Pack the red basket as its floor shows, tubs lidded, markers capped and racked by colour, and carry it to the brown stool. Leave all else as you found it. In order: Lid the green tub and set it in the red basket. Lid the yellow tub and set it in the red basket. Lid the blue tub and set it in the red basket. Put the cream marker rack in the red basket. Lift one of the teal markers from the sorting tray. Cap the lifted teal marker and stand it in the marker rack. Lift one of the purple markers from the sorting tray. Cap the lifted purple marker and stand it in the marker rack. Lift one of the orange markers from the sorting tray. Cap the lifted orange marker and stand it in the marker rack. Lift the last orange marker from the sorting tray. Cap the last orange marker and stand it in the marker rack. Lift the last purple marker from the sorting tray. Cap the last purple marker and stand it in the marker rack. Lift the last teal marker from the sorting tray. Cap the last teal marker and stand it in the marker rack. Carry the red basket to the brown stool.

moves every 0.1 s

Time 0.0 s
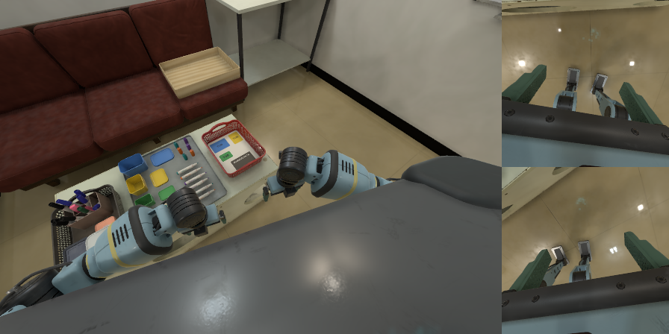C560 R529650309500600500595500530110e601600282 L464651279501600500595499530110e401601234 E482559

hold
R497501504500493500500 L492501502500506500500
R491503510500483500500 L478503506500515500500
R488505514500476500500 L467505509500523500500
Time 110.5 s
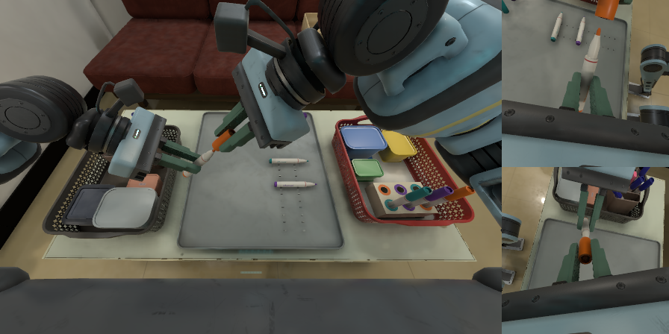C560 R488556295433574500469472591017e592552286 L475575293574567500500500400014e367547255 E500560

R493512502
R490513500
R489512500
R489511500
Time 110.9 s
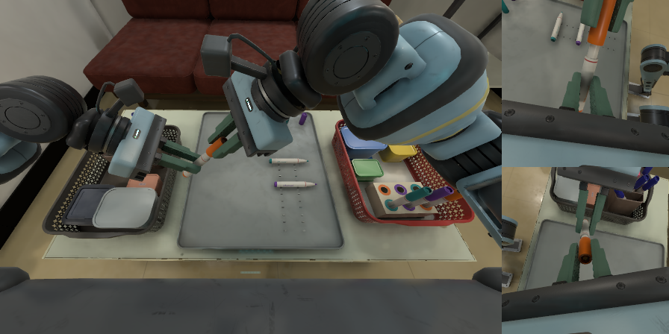C560 R484561295433574500469472591017e589555287 L475575293574567500500500400014e367547255 E500560

R490511500 L502498500
R491510500 L504496499
R493507500 L504495500
R493508500 L507492499
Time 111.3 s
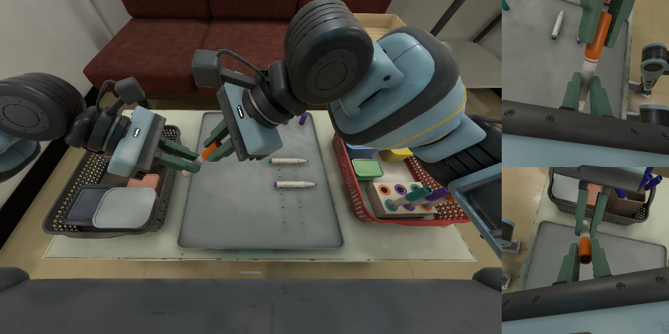C560 R482563295433574500469472591018e587557287 L475574293573569500501499400014e368547255 E500560

R493508499 L509492499
R494507499 L508493499
R497504499 L505497498
R499501499 L501501498
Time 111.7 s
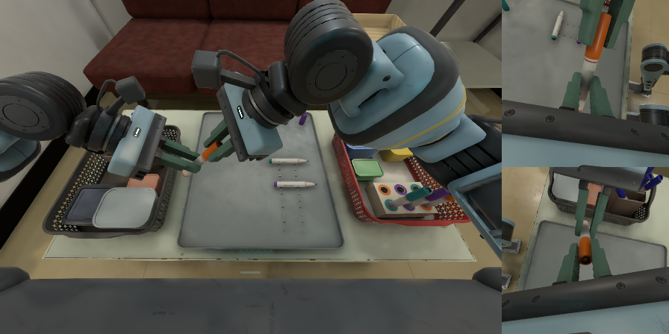C560 R482563295433575500469472591018e587557287 L475574293573568500500500400014e368547255 E500560

R500500500 L500501499
hold
hold
L500500499500500499515
hold
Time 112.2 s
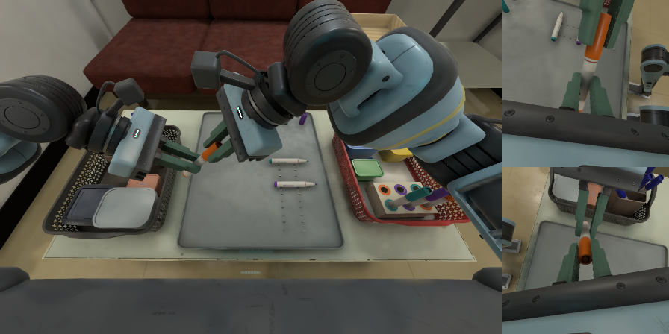C560 R482563295433575500469472591018e587557287 L475575293574567500500500400020e367547255 E500560

hold
hold
R509499499
R524497500499501498500
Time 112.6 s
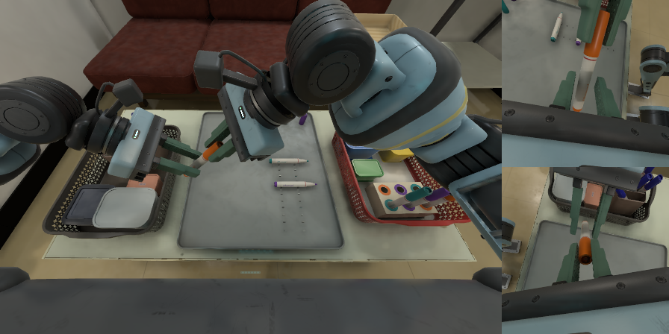C560 R484563295433574500469472591018e589557286 L475575293575567500500500400029e367548254 E500560

R542498501498504493500e530486492 L507504501500500503500
R557501500497508485500 L519510503500500507500e516499524
R566504500496511480500 L532516504500501512500
R568505500496511480500 L542521504500501517500
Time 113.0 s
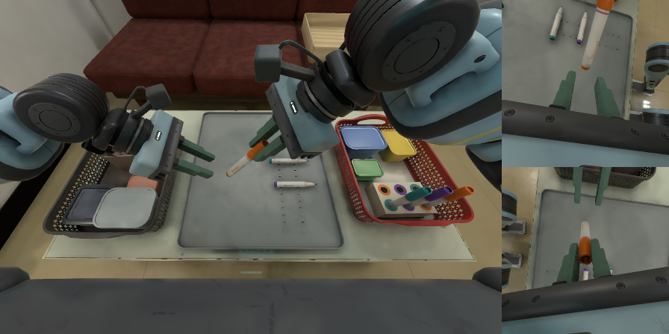C560 R506564295449586504475481595018e603550282 L483579294567574500500500400029e375548264 E500560

R568506500496510481500 L548524505500500519500
R568505500496510482500 L550525506500500520500e569494552
R567504500496509483500 L550525506500500520500e573491544
R567504499496508485500 L549524506501500519500e577493534
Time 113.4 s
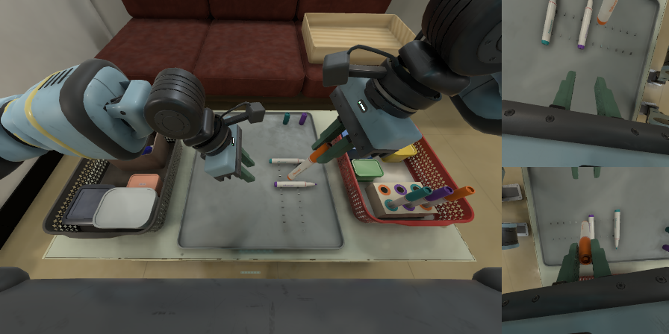C560 R536566295473596504486492599018e618544272 L504590296543590499499499400029e404546287 E500560

R567503499497508486500 L548523505501500518500e579492525
R566503499498507488500 L547522505500500517500
R565503499498505490500 L543520505500500515500
R564503499498505491500 L537519503501500513500
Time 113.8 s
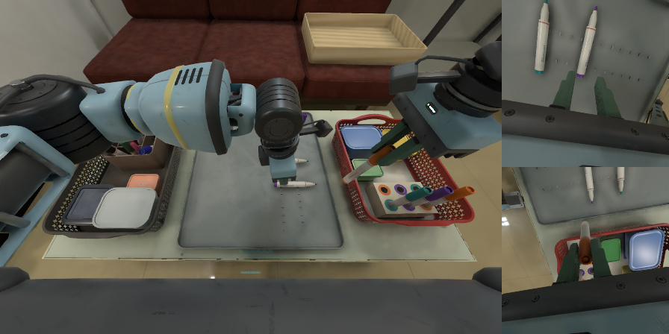C560 R565567294491600502495498600018e632540257 L524599298518598500499500400029e437544294 E500560

R558504499498504493500e523491462 L528517503501500512500
R550506499499502495500 L519515502500500511500
R538509500499501497500 L510511501500500509500
R524514500499501498500
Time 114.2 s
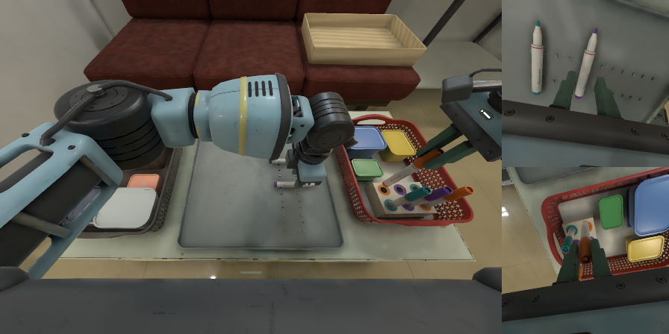C560 R587570294499600500499500600018e640538242 L533606299501600500499500400029e456545292 E500560

R513513500 L501501500
hold
hold
R499500500
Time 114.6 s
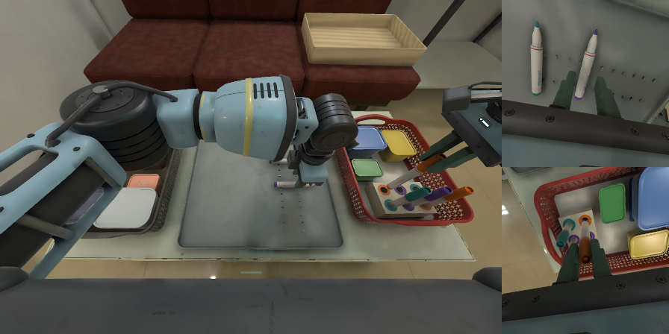C560 R591574294500600500500500600018e641538239 L534607299500600500499500400029e457545291 E500560

hold
hold
R502502499501500501500 L498510500500501500500
R503505499 L496520501
R502508499501500501500 L496521501
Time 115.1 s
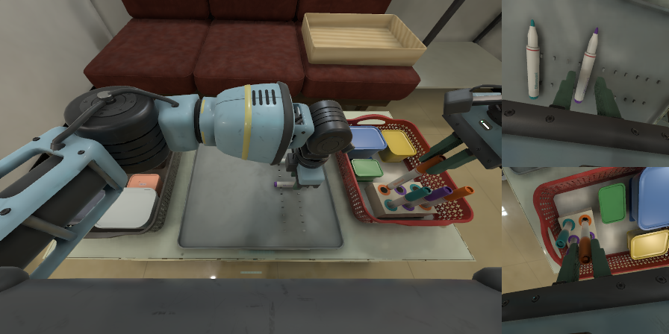C560 R592575293499600501500499600018e642538237 L533611299500600500499500400029e456547291 E500560

R501510499 L498517500
R500516499 L500511500
R500520500 L500505500
R500519500
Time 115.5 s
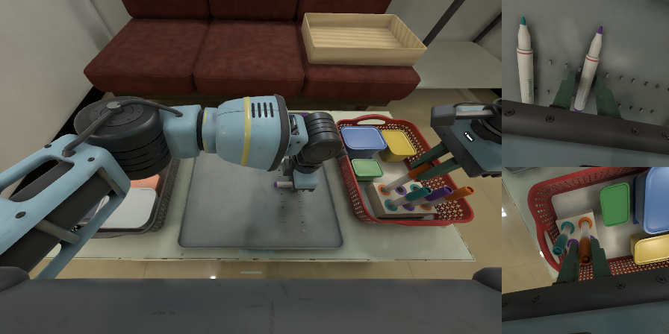C560 R592580293498600501500499600018e643540236 L533616300500600500499500400029e456550291 E500560

R500515500
R500509500
hold
hold
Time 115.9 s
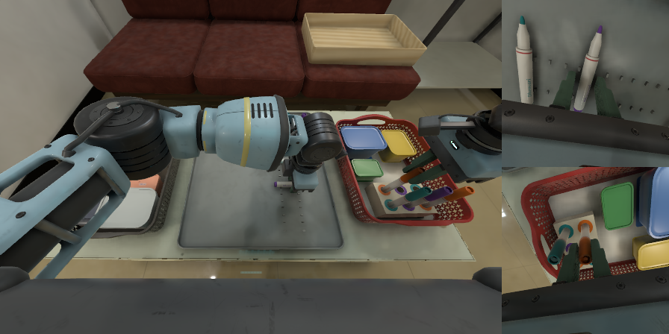C560 R592586293498600501500499600018e643541235 L532616299500600500499500400029e456550291 E500560

hold
hold
hold
hold
R500500500500500500510 L500500500500500500470
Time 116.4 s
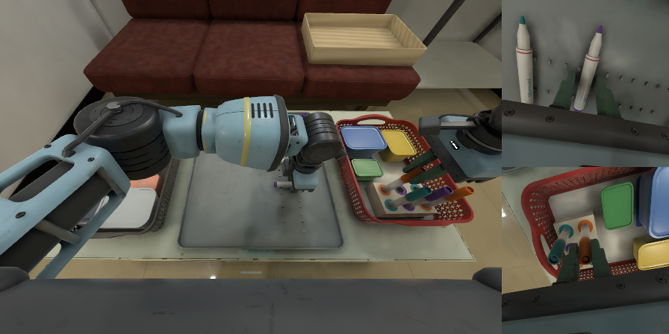C560 R592586293498600501500499600018e643541235 L532616299500600500499500400028e456550291 E500560

R500500500500500500508
hold
hold
R500495500 L499496500
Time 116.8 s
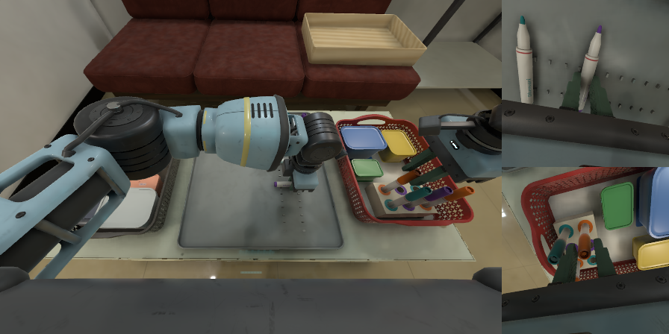C560 R592585293498600501500499600026e643541235 L532616299500600500499500400014e456550291 E500560

R500481500 L494483499500500497500e487489505
R498469505 L485471498500500493500e468486508
R489465518 L470466497500500487500e443489508
R480473532499500499510 L458468495499500483500e424494503
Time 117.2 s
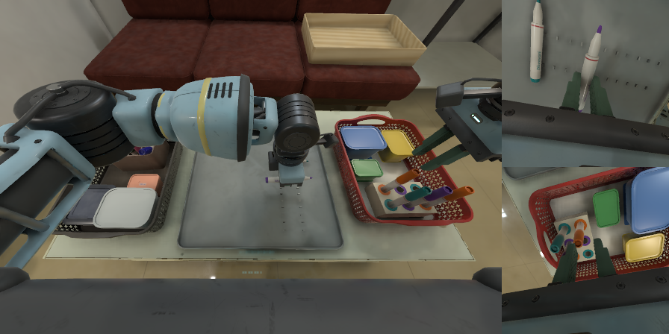C560 R589573299498600501500499600026e641540241 L523604299515599501499501400014e442545294 E500560

R474494542 L452469494499500480500
R472515547e472508546 L451471493499500479500
R471524548e470510541 L450472493499500479500
R470525548 L450471494499500479500
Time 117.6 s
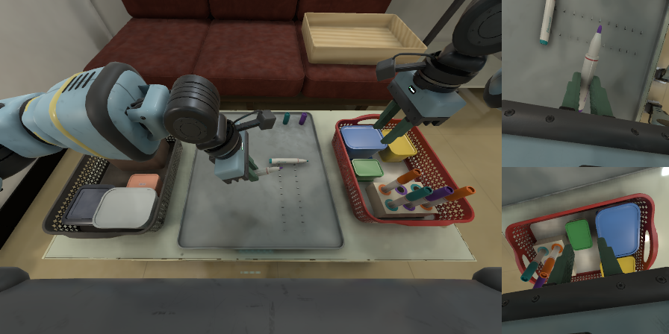C560 R576578319499600500500500600036e628543262 L501590296545590500499500400014e404546287 E500560

R470525548 L451471494500500479500
R471525548 L453472494500500480500
R471526548501500499500 L458475495500500483500
R471526548 L465480496500500486500e460495456
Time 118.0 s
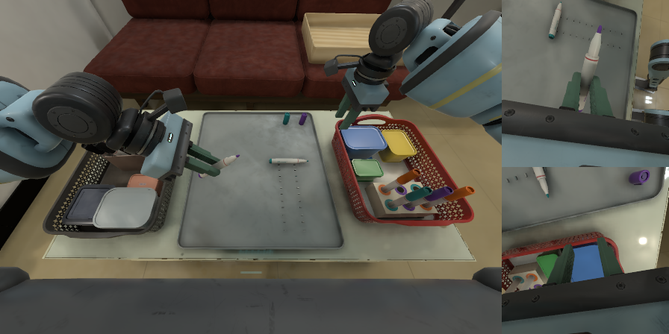C560 R564589340500600499500501600036e611548277 L481579294568574500500501400014e376548266 E500560

R471525548 L473485497500500489500
R473523546 L482489499500500492500
R477520541 L491494500
R481517534
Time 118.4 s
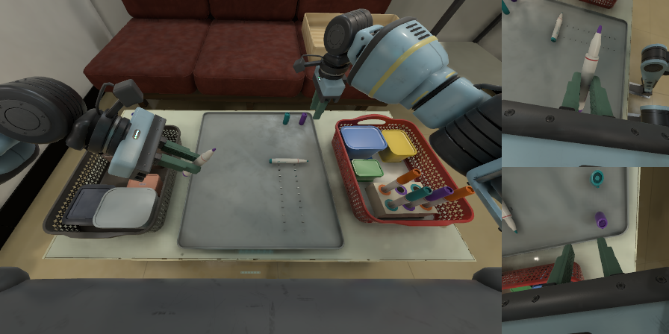C560 R552598359500600499500501600036e588548289 L475575293574567500500501400014e367546254 E500560

R485514526
R490510519
R496505510
hold
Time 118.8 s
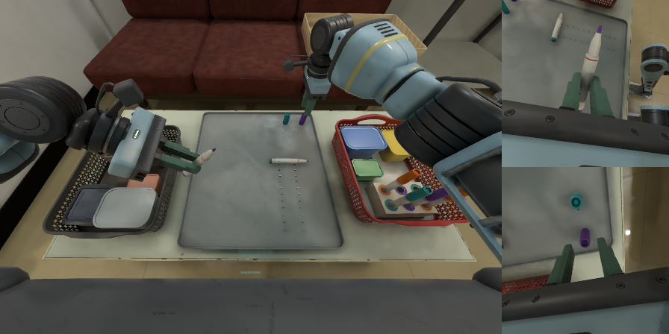C560 R549601365500600500500500600036e573547292 L475575293574567500500501400014e367546255 E500560

hold
hold
R501513500
R501524499
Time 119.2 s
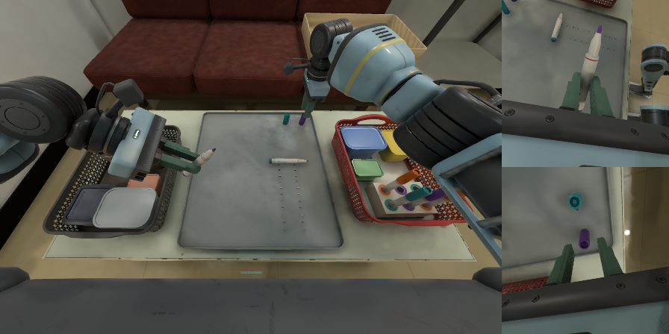C560 R549605365500600500500500600036e574548292 L475575293574567500500501400014e367546255 E500560

R500525499
R500518500
R500512500
R500506500500500500464
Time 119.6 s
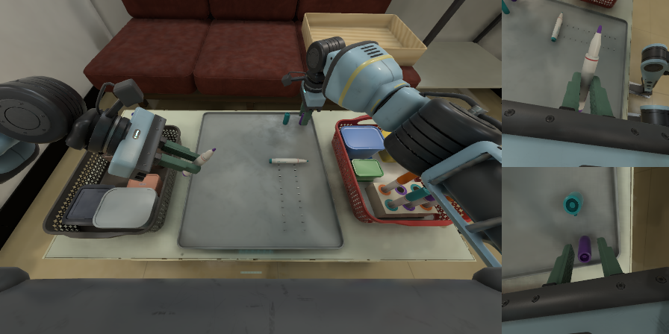C560 R549612365500600500500500600036e572552291 L475575293574567500500501400014e367546255 E500560

hold
hold
hold
R499498500
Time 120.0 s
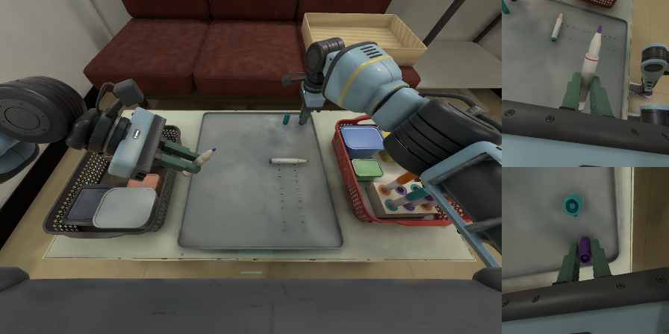C560 R549612365500600500500500600017e572552291 L475575293574567500500501400014e367546255 E500560

R496486496500499502500e512494500
R492474491501498504500
R487470483502496507500
R480472475502494510500
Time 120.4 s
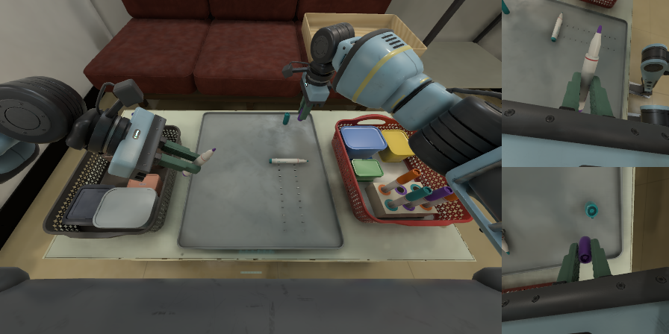C560 R544602359492600503496497600017e581550290 L475575293574567500500501400014e367546255 E500560

R475472470502493513500
R471470464502491515500
R468469460502491516500e528506488
R466468459502491516500e523505489
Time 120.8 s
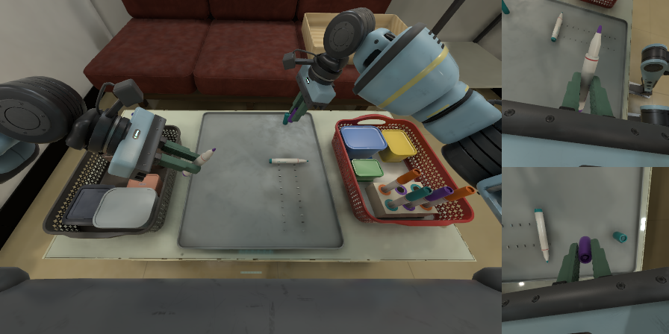C560 R531588344470595505484490598017e595553285 L475575293574567500500501400014e367546255 E500560

R466468459502491515500e516506491
R467468459503492515500e512506492
R467468458502492514500e508505494
R467468458502493513500e504504497
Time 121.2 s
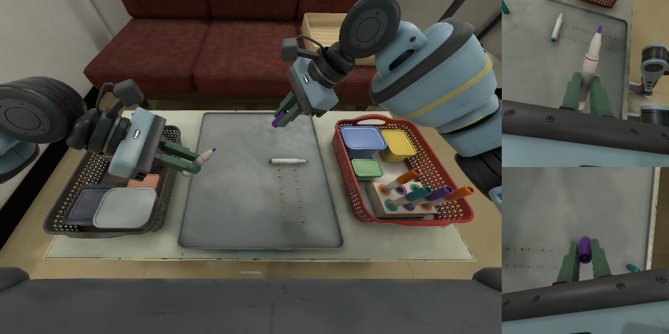C560 R518576328453588505476482596017e601555281 L475575293574567500500501400014e367546255 E500560

R467468459502493512500e500502500
R468468459502494511500
R468468459502494510500
R469469460501495508500
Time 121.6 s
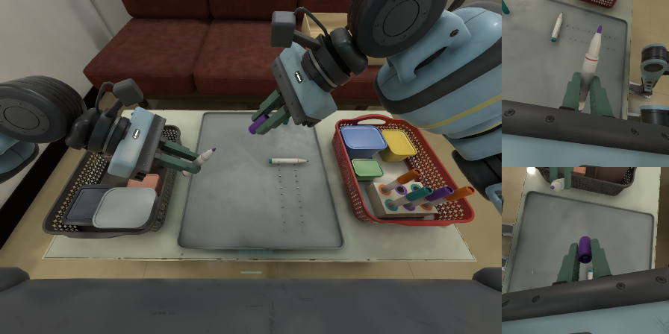C560 R502560307438578502470474592017e600555282 L475574293574567500500501400014e367546255 E500560

R471473464501496506500
R473479469501497505500
R476489477
R480501487
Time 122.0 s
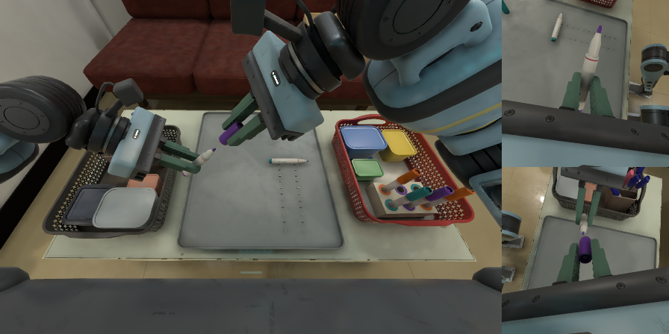C560 R491552295434575501469471591017e592553286 L475575293574567500500501400014e367546255 E500560

R486506494500500501500
R494504498
hold
R500501500
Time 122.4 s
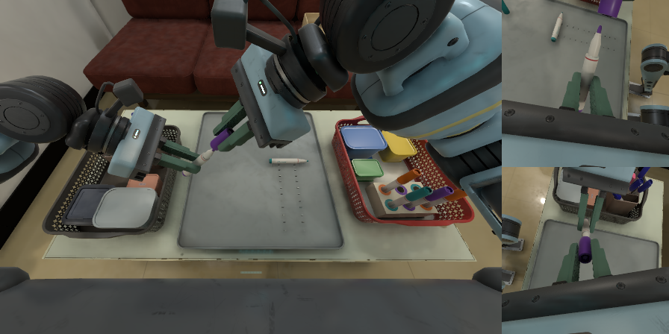C560 R488554294433574501469471591017e590554287 L475574293574567500500501400014e367546255 E500560

hold
Re504493500
Re511483500
Re511477501
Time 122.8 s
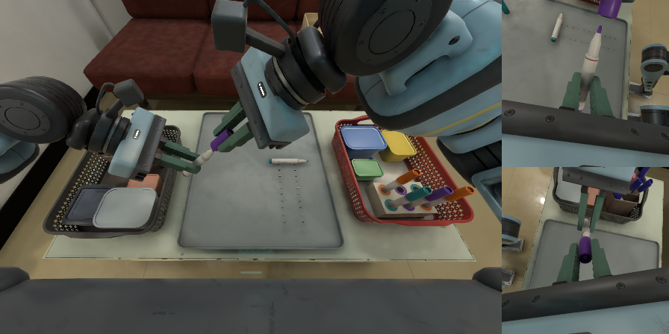C560 R488554294433574501469471591017e592551287 L475575293574567500500501400014e367546255 E500560

Re512475500
Re512475499
hold
Re502493500
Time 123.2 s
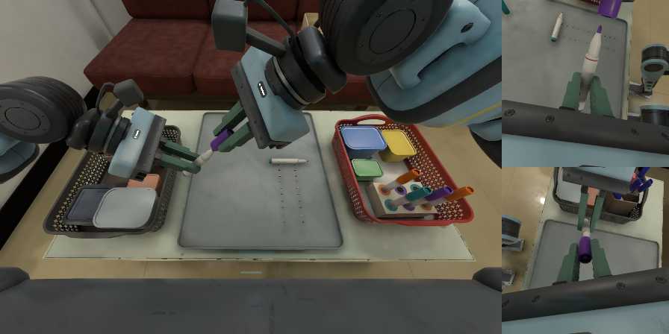C560 R488554294433574501469471591017e596542287 L475575293574567500500501400014e367546255 E500560

hold
hold
hold
R500501501
R501504501
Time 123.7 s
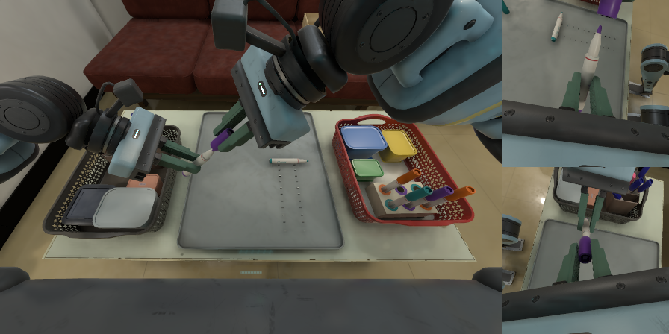C560 R488554294433574501469471591017e596541286 L475575293574567500500501400014e367546255 E500560

R500508502
R496511502
R491512501
R489512499
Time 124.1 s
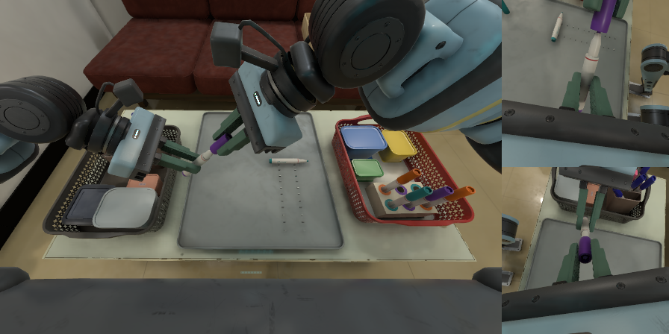C560 R486558295433574501469471591017e595544287 L475575293574567500500501400014e367546255 E500560

R489512499
R490511500 L502498500
R491510500 L504496500
R493507500 L505495500
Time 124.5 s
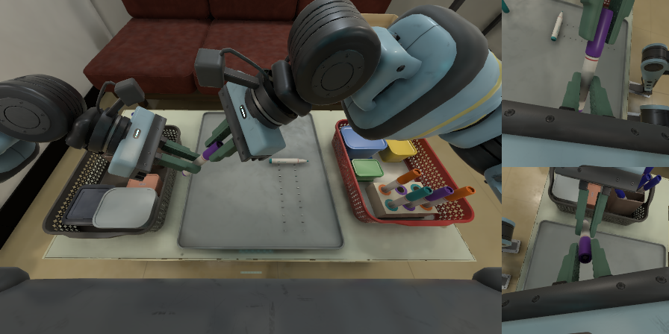C560 R483563295433574501469471591017e592546288 L475575293573568500500500400014e367546255 E500560

R493508499 L508492499500500498500
R493508499
L507493499
R496504499 L504496499
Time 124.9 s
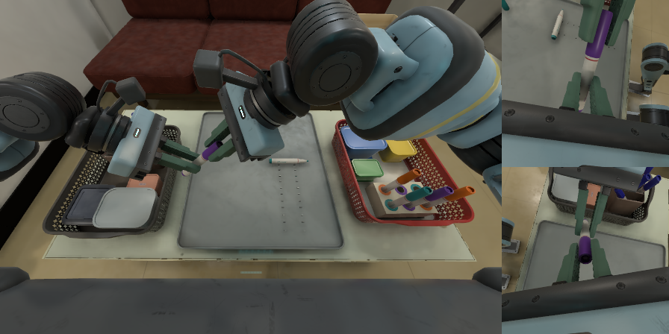C560 R482563295433574501469471591018e592546288 L475574293573569500500500400014e368546255 E500560

R499501499 L501500499
R500501499 L500501500
hold
hold
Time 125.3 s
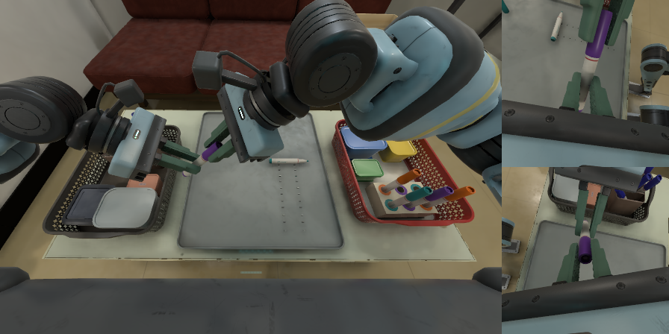C560 R482563295433574501469471591017e592546288 L475575293574567500500500400014e367546255 E500560

L500500500500500499515
hold
hold
L500500500
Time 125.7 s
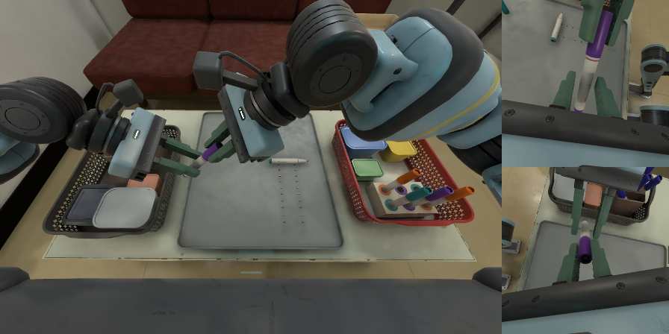C560 R482563295433574501469471591017e592547288 L475575293575567500500500400029e367546254 E500560

R503499501
R515497501500500499500
R529496501499502496500e523492492
R541499502497506488500e524481492
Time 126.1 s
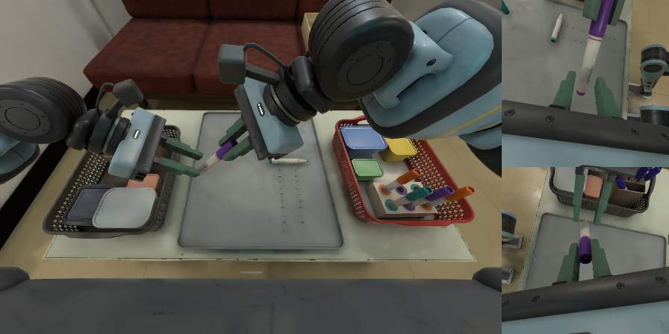C560 R491562295437577502470474592017e597545286 L475575293575566500500500400029e367547254 E500560

R549502504496511480500 L502501501500500501500
R556503505495513477500 L511507506500500505500
R561503505495513476500 L523513511500500510500
R565503505495513478500e524479486 L535519517500500515500
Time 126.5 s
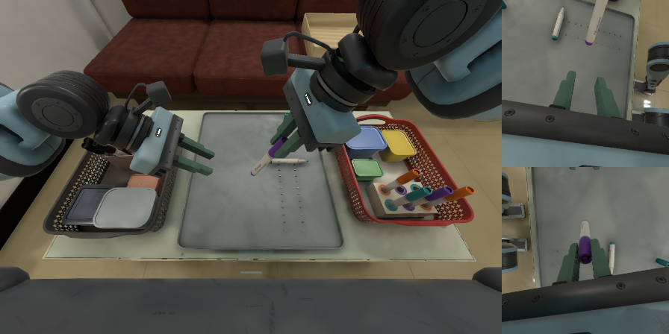C560 R516564297466594504482489598017e606535282 L482579296567574500500500400029e373547262 E500560

R565502505496511480500e526483483 L542523521500500518500e555496556
R565502505496509483500e527489480 L546524523500500519500e562493553
R564502505496508486500e529494477 L545525523500500520500e568492546
R563501504497506489500e530497473 L545524523501500520500e573492538
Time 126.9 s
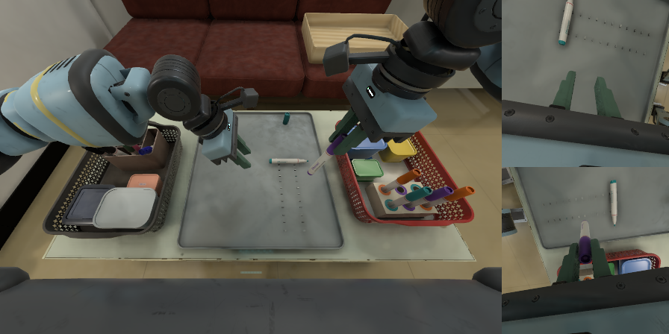C560 R544564299489599502494497600017e618530273 L502590306543590499499500400029e399545284 E500560

R562501504498505491500e530499471 L545523523501500519500e575492529
R561501504499504493500e529501468 L543523522500500518500e577492521
R561501505499503495500e527501466 L541522521500500517500
R560501505499502496500 L536519519501500514500
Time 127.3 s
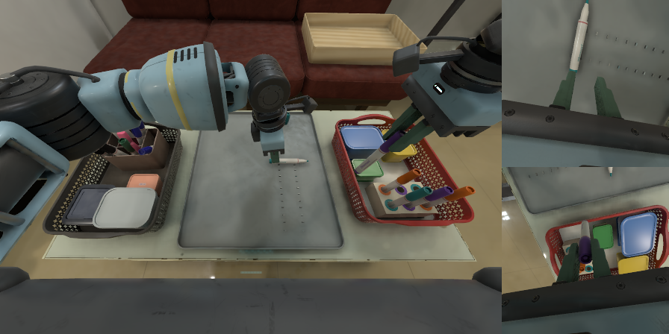C560 R572565301498600500500500600017e631530258 L521600315517599500499500400029e433542294 E500560

R559501504 L530518516501500511500
R558502503500500498500 L521517512500501511500
R554504501 L513514507500501511500
R542510492 L506508504500500507500
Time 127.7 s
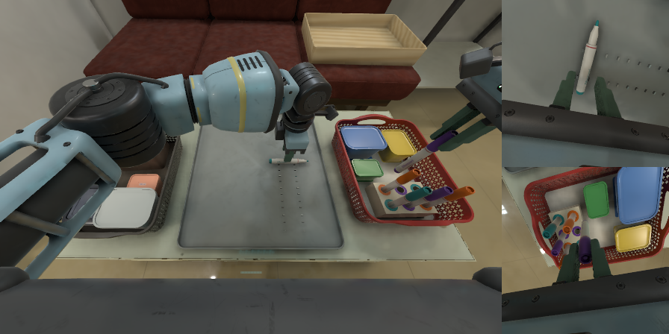C560 R596567301500600500500500600017e640532243 L529606320501600500498500400029e455543292 E500560

R528517484
R513518482500500500500
R504515484
R500509491
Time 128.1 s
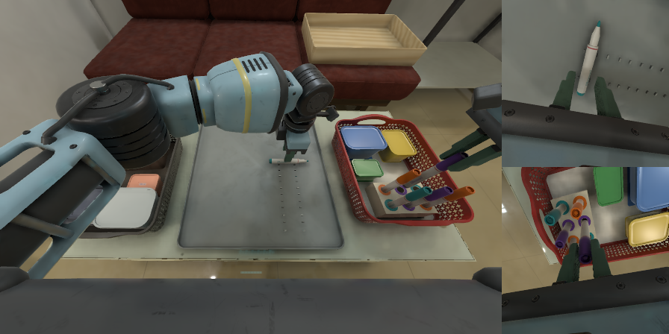C560 R602574294500600500500500600017e644533232 L529606320500600500498500400029e457543291 E500560

hold
R500500500
hold
R500500500 L501502499
R501504500500500499500 L504510499
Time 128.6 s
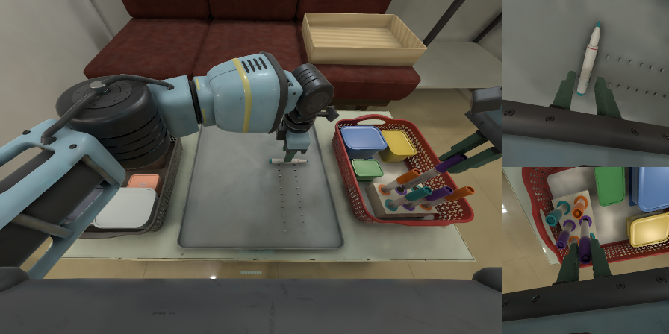C560 R602574294500600500500500600017e644533231 L529607320500600500498500400029e457543291 E500560

R502509501499500498500 L506518499
R502511501 L505520499
R501512500 L502517500
R500516499 L500510500
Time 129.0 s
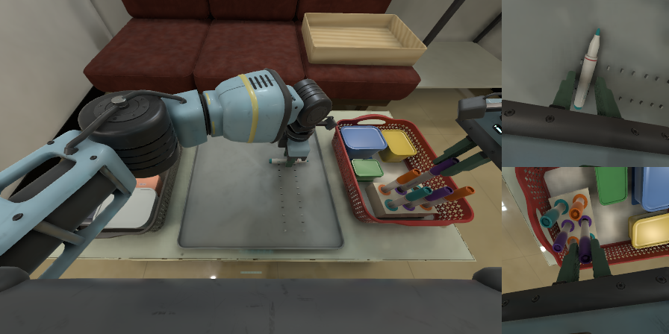C560 R602578294502600499500501600017e644534231 L531614320500600500498500400029e460548290 E500560

R500520500 L500505500
R500519500 L500502500
R500515500
R500508500
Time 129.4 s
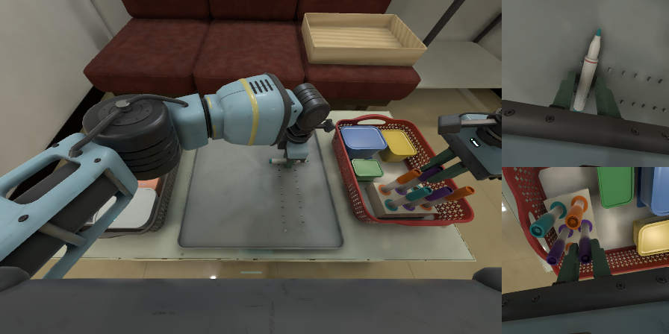C560 R602586294502600499500501600017e644536231 L531616320500600500498500400029e460549290 E500560

R500503500
hold
hold
R500500500500500500510 L500500500501500500470
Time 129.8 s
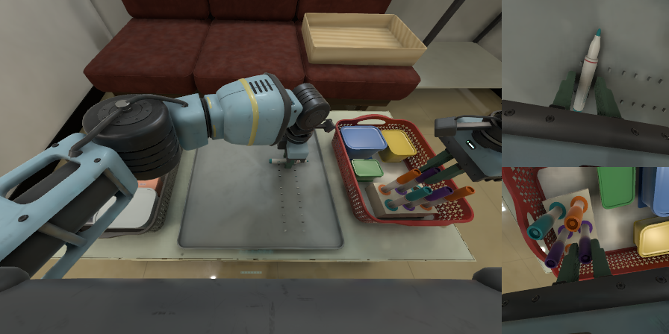C560 R602587294502600499500501600018e644536231 L531616320500600500498500400029e460549290 E500560

R500500500500500500508
hold
hold
R500497500 L500498500
